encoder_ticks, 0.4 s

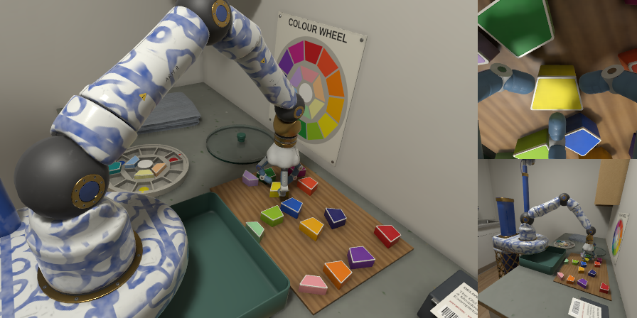R joints -25 55 -16 88 20 40 60, 567 130 32, 0 0 -100, 49 -87 0, 45, tips 0 -31 132, 27 15 133, -27 15 132. Torso joints 583. Base. Camera 71 -413 614, 45 69 -56, 85 -53 3
1764,2672,1869,3046,2279,2506,2735,45,0,-31,132,27,15,133,-27,15,132,583,0,0,2048

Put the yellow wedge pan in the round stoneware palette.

1764,2676,1870,3046,2280,2502,2734,25,0,-24,130,19,11,130,-20,11,130,583,0,0,2048
